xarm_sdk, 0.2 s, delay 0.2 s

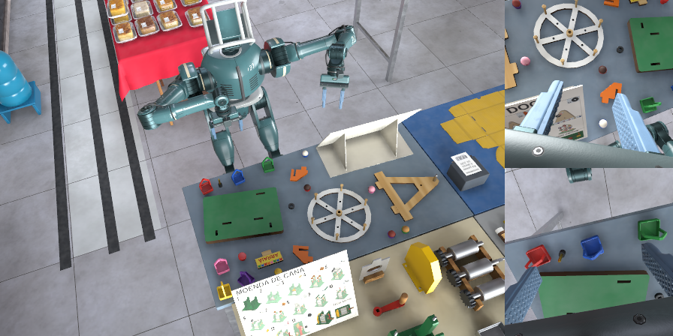R 328 -128 259, 0 0 -100, 0 100 0, 110. L 483 289 396, 50 -29 -82, -50 -86 0, 55. Base. Camera 1595 -307 1631, -60 12 -79, 32 94 -9
right.set_servo_cartesian([328.4, -127.9, 258.8, 179.9, 0.0, -180.0])
right.set_gripper_position(850)
left.set_servo_cartesian([483.3, 288.9, 395.7, -180.0, -35.0, -30.3])
left.set_gripper_position(427)
base.move(0.0, 0.0, 0.0)

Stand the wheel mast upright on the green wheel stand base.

right.set_servo_cartesian([328.4, -127.3, 258.9, 179.9, 0.0, -180.0])
left.set_servo_cartesian([483.4, 289.6, 395.3, -180.0, -35.0, -30.3])
base.move(-1.4, 19.0, -1.0)
